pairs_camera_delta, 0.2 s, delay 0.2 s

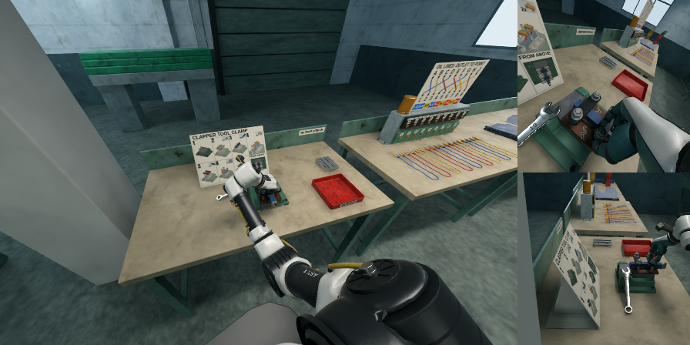R 21 81 800, -13 61 78, 86 -32 39, 15, tips 16 26 124, 15 68 126, 6 43 74, -10 41 66, -21 39 59. Base. Camera 1568, 0 -76 -65

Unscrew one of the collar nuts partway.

position x=-2 y=+0 z=-1 rotation rx=+1.8 ry=+30.0 rz=+27.2 grip=+1 thumb thumb_x=+0 thumb_y=+1 thumb_z=+0 index index_x=+0 index_y=-1 index_z=+0 middle middle_x=+0 middle_y=+0 middle_z=+0 ring ring_x=+0 ring_y=+0 ring_z=+0 little little_x=+0 little_y=+1 little_z=+0 | base forward=+0 left=+0 turn_left=+0.0
